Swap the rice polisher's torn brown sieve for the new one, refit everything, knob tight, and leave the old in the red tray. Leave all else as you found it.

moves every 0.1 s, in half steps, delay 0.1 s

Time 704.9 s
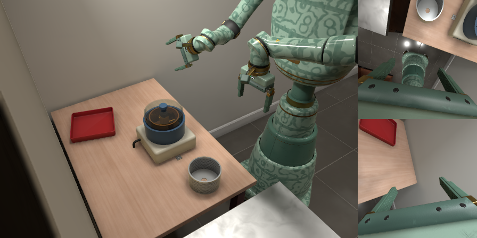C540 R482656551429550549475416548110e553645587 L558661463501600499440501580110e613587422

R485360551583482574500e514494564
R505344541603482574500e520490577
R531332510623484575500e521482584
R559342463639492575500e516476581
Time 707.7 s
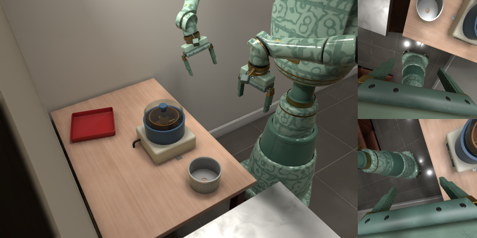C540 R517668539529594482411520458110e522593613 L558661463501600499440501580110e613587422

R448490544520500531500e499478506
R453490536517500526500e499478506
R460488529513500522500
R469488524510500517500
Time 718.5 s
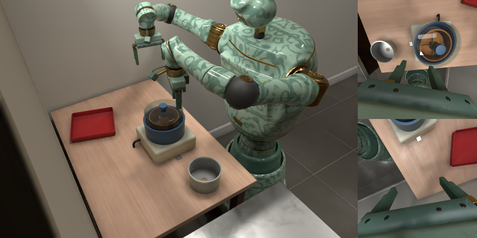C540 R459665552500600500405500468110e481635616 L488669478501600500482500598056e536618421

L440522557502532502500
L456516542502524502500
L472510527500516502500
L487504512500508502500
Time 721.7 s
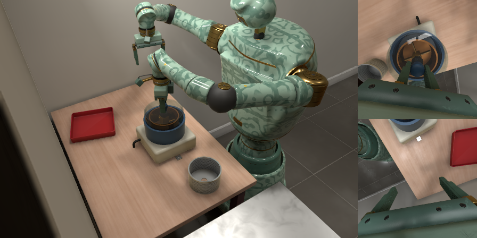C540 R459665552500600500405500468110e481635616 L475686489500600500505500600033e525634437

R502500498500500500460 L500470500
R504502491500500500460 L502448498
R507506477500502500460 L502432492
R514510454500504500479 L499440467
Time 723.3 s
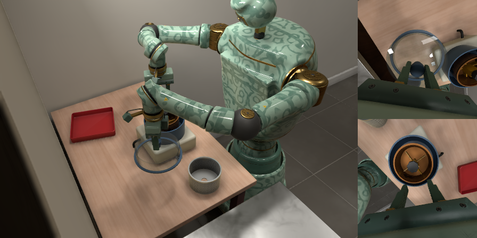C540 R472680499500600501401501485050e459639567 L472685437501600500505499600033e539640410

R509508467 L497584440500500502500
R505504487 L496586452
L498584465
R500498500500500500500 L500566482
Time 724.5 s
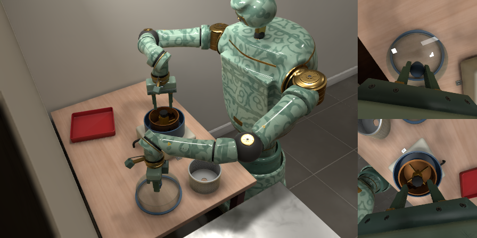C540 R475682489500600500401500488050e459641558 L471719419500600500505500600033e543660409

R501520504
R501534504
R501542504
R501538504
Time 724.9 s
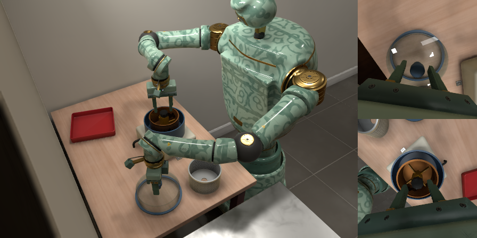C540 R475688489500600500401500488050e459644559 L471719419500600500505500600056e542660409

R502526502
R502514500
R500504500
hold
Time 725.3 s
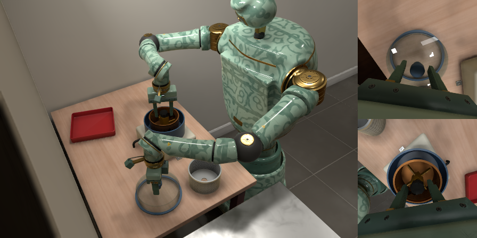C540 R475693490500600500401500488050e459647560 L471719419500600500505500600056e542660409

R500498500500500500460
R502498500500500500460
R502498500500500500460
hold
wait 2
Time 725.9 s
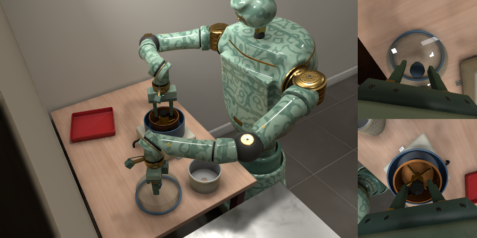C540 R475693490500600500401500488050e459647560 L471719419500600500505500600056e542660409

R502498500500500500468
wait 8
R502496500
hold
hold
R502496500500454500500 L502490502
R502496500500408500500 L502480502
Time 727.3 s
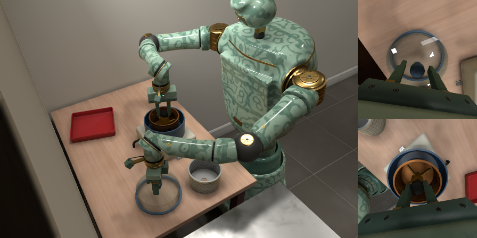C540 R475693490500600500401500488031e459647559 L471719419500600500505500600056e542660409

R502496502498388500500 L502464500
R502496502498386500500 L502452500
R502496500500386500500 L502444500
R502496500500386500500 L502444502
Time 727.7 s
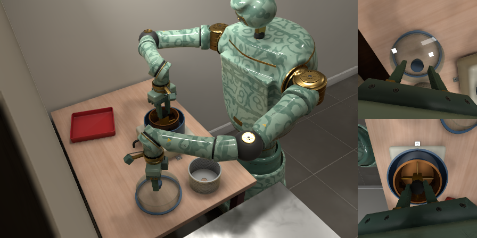C540 R475693490500600500435500424031e459642560 L471713419500600500505500600056e543656408

R502496500498386500500 L502458500
R502496500498386500500 L502474498
R502496500498386500500
R502496500498386498500 L502494500
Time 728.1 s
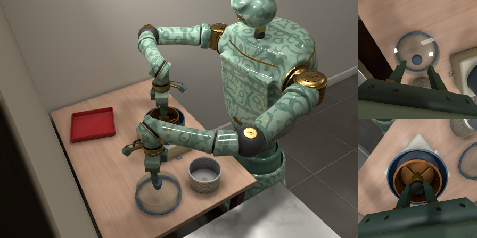C540 R475693490500600500513500401031e459637560 L471704419500600500505500600056e542652407

R502496500498386498500
R502496500498386498500
R502496500498384498500
R502496500498384498500
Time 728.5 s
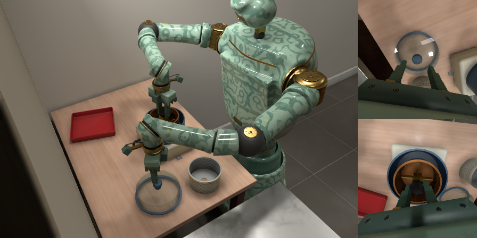C540 R475693490499600500582501443031e459632560 L471703419500600500505500600056e542651407

R502496500498386498500
R502496500500386498500
R502496500500388498500
R502496500500386498500
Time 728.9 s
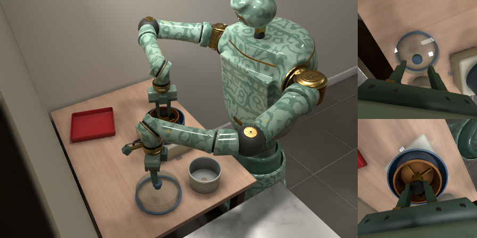C540 R475693490499600500597501523031e460628560 L471703419500600500505500600056e542651407

R502496500500386498500
R502496500500386498500
R502496500502386498500
R502496500502384498500
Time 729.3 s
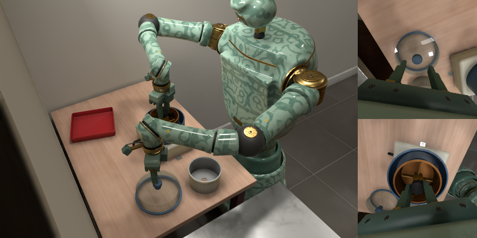C540 R475693490499600499557501582031e461625560 L471703419500600500505500600056e542651407

R502496500502388498500
R502496500502388500500
R502496500502386500500
R502496500502392500513
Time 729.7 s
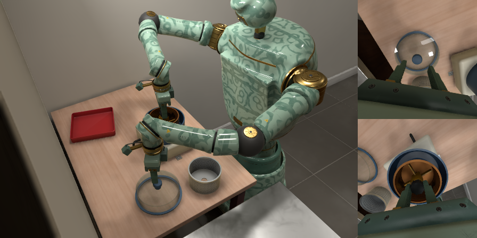C540 R475693490500600499467501594031e461622559 L471703419500600500505500600056e542651407

R502496500502432500500
R502496502502474500500
R500498502
R500500502500508500500
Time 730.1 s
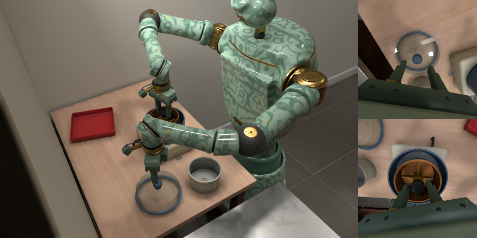C540 R475692490500600500425500566044e462620559 L471703418500600500505500600056e542651407

R502500500500546500500
R502498500500588500500
R500498500500610500500
R500500500500616500500e498508502
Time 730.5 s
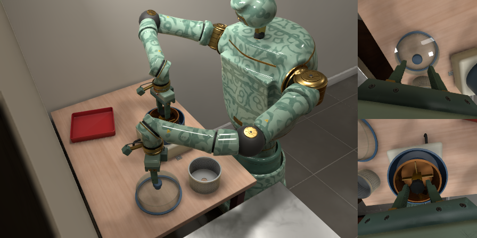C540 R475692490500600500449500586044e462621559 L471703419500600500505500600056e542651407

R502500500500616500500
R502498500502614500500
R502498502502612500500
R502498500500614500500
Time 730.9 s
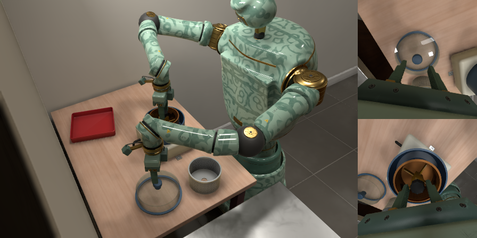C540 R475692490500600500531500595044e461623559 L471703419500600500505500600056e542651407

R502500500500614502500
R502500500500614502500
R500500500500614500500
R500498502500614500500
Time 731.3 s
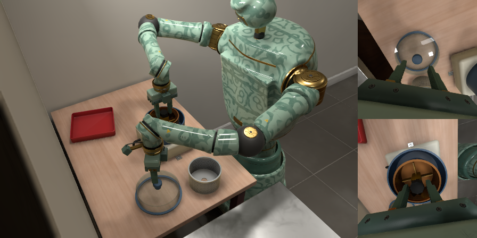C540 R475692490500600500591500541044e460627560 L471703419500600500505500600056e542651407

R500500502500614500500
R502500500500612500500
R502500500500614500500
R502498500502614500500
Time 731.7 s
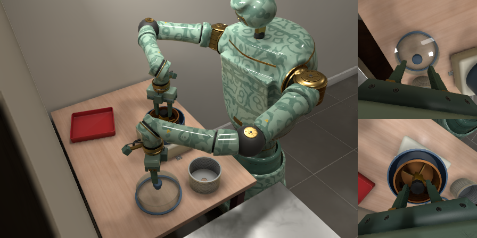C540 R475692490500600500591500459044e460631560 L471703419500600500505500600056e542651407

R502498500502614500500
R500498500500614502500
R502500500500614500500
R502500500500612500500
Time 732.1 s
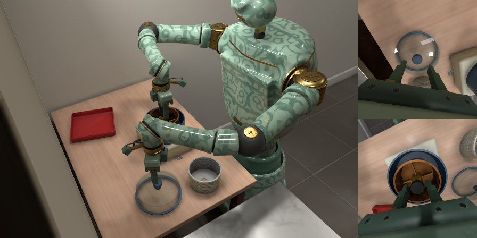C540 R475692490500600500531500405044e459635560 L471703419500600500505500600056e542651407

R502500500502614500500
R502500500502614500500
R502498500500614500500
R500498500500606500500
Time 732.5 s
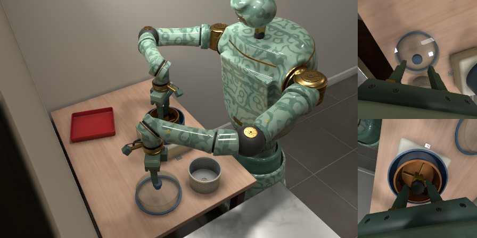C540 R475692490500600500459500409044e459640560 L471703419500600500505500600056e542651407

R500500502500566500500
R502500500500524500500
hold
R502498500500500500460
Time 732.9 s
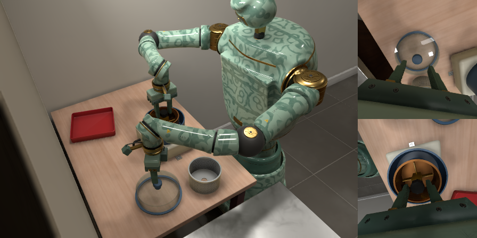C540 R475692490500600500414500448044e459644560 L471703419500600500505500600056e542651407

R500498500500500500460
R502498502502500500469
hold
R502498502500492500500
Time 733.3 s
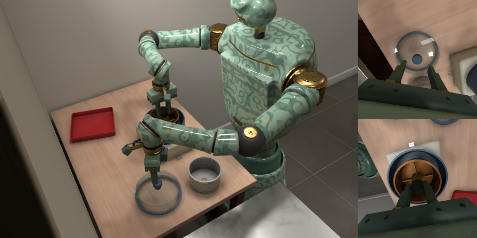C540 R475692490500600500414500449031e459643560 L471703419500600500505500600056e542651407

R502498500500452500500
R502498500500410500500
R502498500500390500500
R502498502500388500500
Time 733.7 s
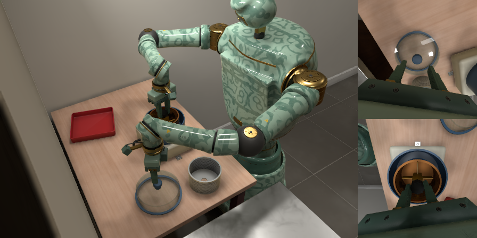C540 R475692490500600500436500423031e459641560 L471703419500600500505500600056e542651407

R502498502498386500500
R502498502500386500500
R502498500500386500500
R502498500500388500500
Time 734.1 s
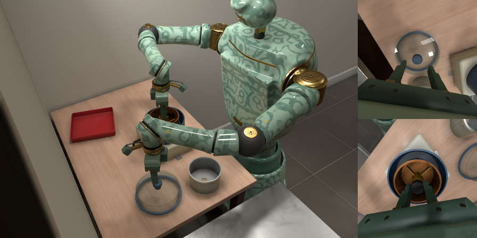C540 R475692490500600500514500401031e459636560 L471703418500600500505500600056e542651407

R502498500500386498500
R502498500500388498500
R502498500498386498500
R502498500498386498500
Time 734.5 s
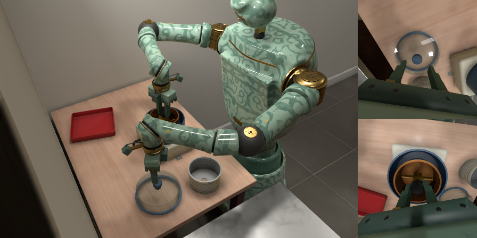C540 R475692490500600500576501436031e460631560 L471703419500600500505500600056e542651407

R502498500500386498500
R502498500500386498500
R502498500500388498500
R502498500500386498500
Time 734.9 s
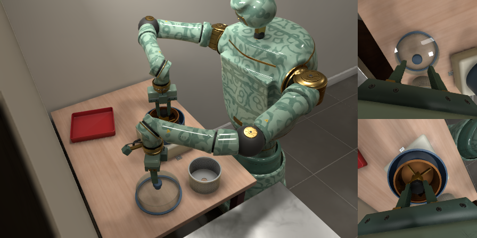C540 R475692490499600500597501524031e460628560 L471703419500600500505500600056e542651407

R502498500500386498500
R502498500500384498500
R502498500500384498500
R502498500500386498500
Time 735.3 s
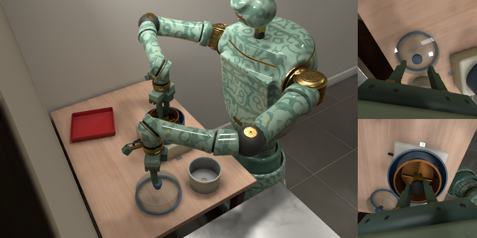C540 R475692490499600500548501588031e461624560 L471703419500600500505500600056e542651407

R502498500500388498500
R502498500502386498500
R502498500502386500500
R502498500502392500500
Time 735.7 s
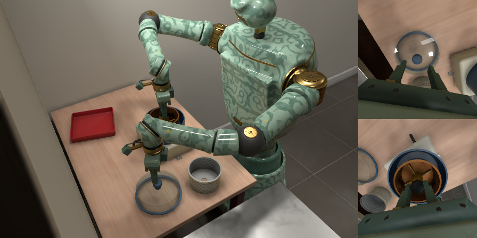C540 R475692490500600499467501594031e462622559 L471703419500600500505500600056e542651407

R502498500502434500500
R502498502502474500500
hold
hold
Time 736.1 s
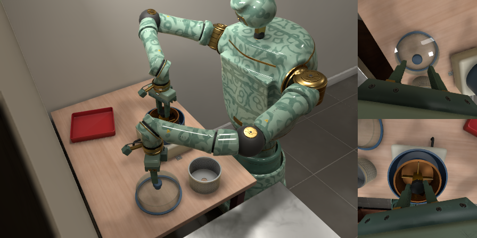C540 R475692490500600499425500566031e462620559 L471703419500600500505500600056e542651407

R502498500502500500500
hold
R502498500502500500513
hold
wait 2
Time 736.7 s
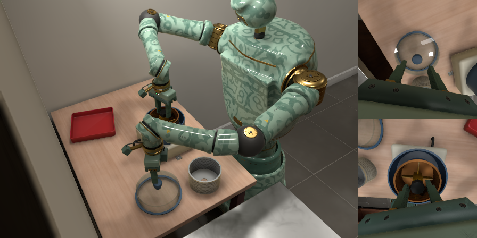C540 R475692490500600500425500566044e462620559 L471703419500600500505500600056e542651407

R500498502500526500500
R500498502500570500500
R502500500500600500500
R502500500500612500500
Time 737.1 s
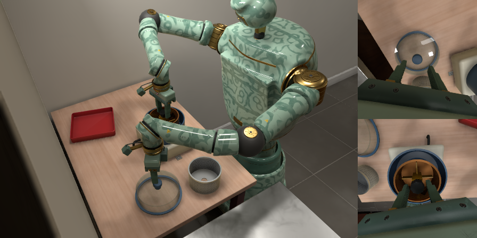C540 R475692490500600500442500581044e462621559 L471703419500600500505500600056e542651407

R502498500500614500500e498508500
R502498502500614500500
R500500500500614500500
R500500500500614500500
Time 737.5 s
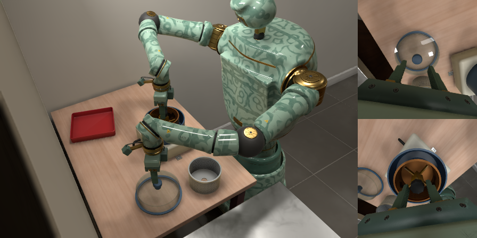C540 R475692490500600500520500598044e461623560 L471703419500600500505500600056e542652407

R502500500502614500500
R502500500502614500500
R502498500500614500500
R500498502500614502500
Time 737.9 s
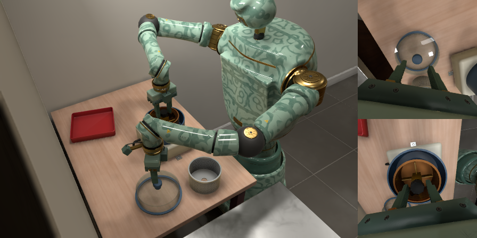C540 R475692490500600500587499550044e460626560 L471703419500600500505500600056e542652407

R502500502500614502500
R502500500500614500500
R502500500500612500500
R500498500502612500500
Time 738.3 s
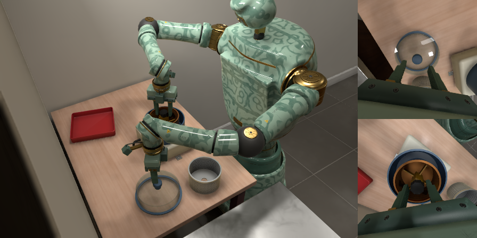C540 R475692490500600500595500469044e460630560 L471703419500600500505500600056e542652407

R502498500502614500500
R502498500500614500500
R502500500500614500500
R502500500500614500500
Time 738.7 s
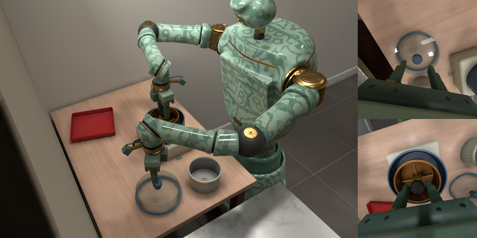C540 R475692490500600500541500409044e459634560 L471703419500600500505500600056e542652407

R500500500502612500500
R500500500502614500500
R502498500500614500500
R502498500500612502500
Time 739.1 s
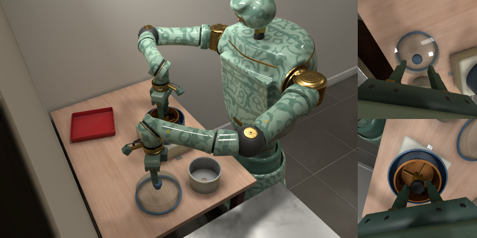C540 R475692490500600500459500409044e459639560 L471703419500600500505500600056e542652407

R502500502502588500500
R502500500502544500500
R500500500500512500500
hold
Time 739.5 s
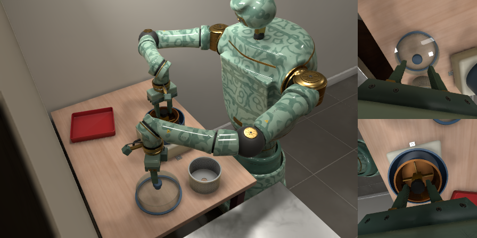C540 R475692490500600500415500447044e459643560 L471703419500600500505500600056e542652407

R502498500500500500460
R502498500500498500460
R502498500500498500469
hold
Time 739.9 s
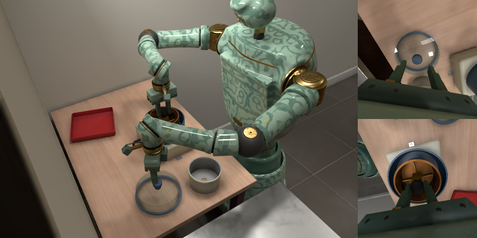C540 R475692490500600500414500449031e459643560 L471703419500600500505500600056e542652407

R502498500500476500500
R502498500500432500500
R502498500500398500500
R502498500500388500500
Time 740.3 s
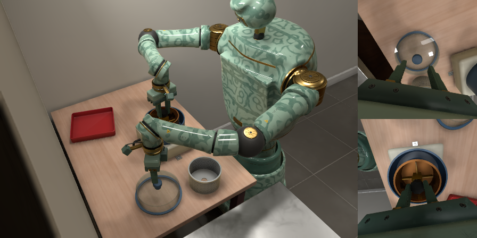C540 R475692490500600500422500438031e459641560 L471703419500600500505500600056e542652407

R502498500498386500500
R502498500498386500500
R502498500498388500500
R502498500498386500500
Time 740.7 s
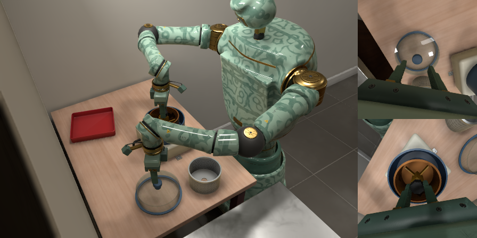C540 R475692490500600500503500400031e459636560 L471703419500600500505500600056e542652407

R502498500498386498500
R502498500498386498500
R502498500498386498500
R502498500498386498500
